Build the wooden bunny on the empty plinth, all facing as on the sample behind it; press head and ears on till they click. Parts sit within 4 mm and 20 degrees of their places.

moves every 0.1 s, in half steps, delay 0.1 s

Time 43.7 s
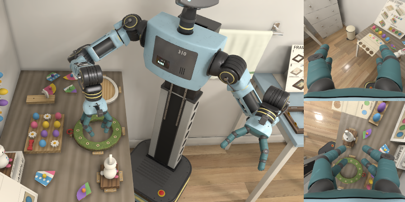C543 R475709426514595473409502459036t518474631i519526631m481526631r481475631e448690503 L598677383453557433418499557112t519566631i519434631m481434631r481566631e647709454

R409536613496482494500
R407536612496482494500
R407536612496482494500
R407536612495482496500
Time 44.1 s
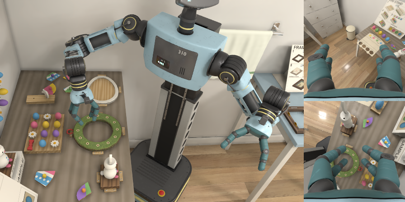C543 R461715443520594472413503450036t518474631i519526631m481526631r481475631e440690527 L598677382453557433418499557112t519566631i519434631m481434631r481566631e647709454

R409536613495482496500
R410534611497482497500
R410534611497482497500
R411534609495482496500
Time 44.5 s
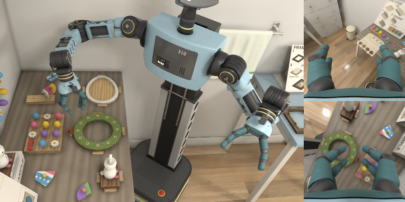C543 R446721461525592471419504441036t518474631i519526631m481526631r481475631e438682550 L598677383453557433418499557112t519566631i519434631m481434631r481566631e647709454

R411534609495482496500
R411532607495482496500
R409530607494482498500
R409530608494482498500
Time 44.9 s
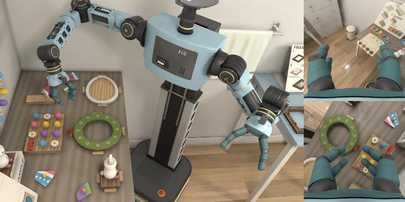C543 R432727479531591471426505433036t518474631i519526631m481526631r481475631e439661564 L598677383453557433418499557112t519566631i519434631m481434631r481566631e647709454

R409532608494482498500
R408532610494482498500
R410534611495482496500
R412534610495482496500
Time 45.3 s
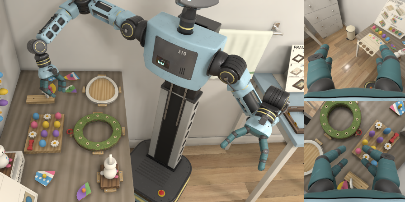C543 R417732496536589471432503426036t518474631i519526631m481526631r481475631e441651566 L598677383453557433418499557112t519566631i519434631m481434631r481566631e647709454

R413536608495482496500
R413538608495480496500
R418544606495480496500
R440560588493480495500
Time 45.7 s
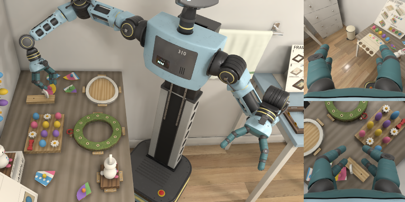C543 R402738513541587472440502420036t518474631i519526631m481526631r481475631e440657566 L598677383453557433418499557112t519566631i519434631m481434631r481566631e647709454

R468574565496480494500
R497574535498482495500
R513560510499486497500
R518538498
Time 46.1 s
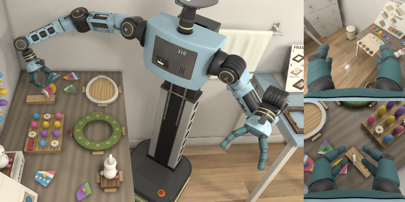C543 R396748524546585473449500414036t518474631i519526631m481526631r481475631e439673562 L598677383453557433418499557112t519566631i519434631m481434631r481566631e647709454

R512518496500496500500
hold
R504502500
hold
